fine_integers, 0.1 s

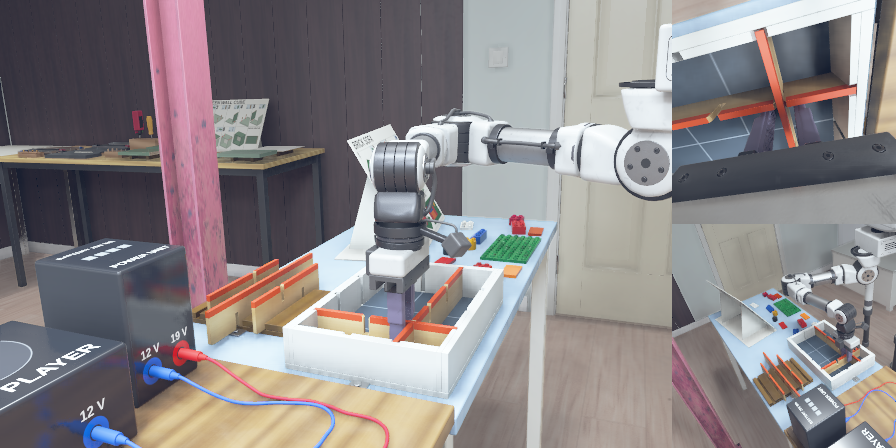R 489 293 48, 0 0 -100, -24 97 0, 23. Base. Camera 51 938 385, 63 -74 -23, -77 -64 -4
48923,29293,4831,-3847,31163,35,2335,0,0,0

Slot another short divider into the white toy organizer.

48969,29277,5394,-3842,31157,40,2685,-4,-18,0
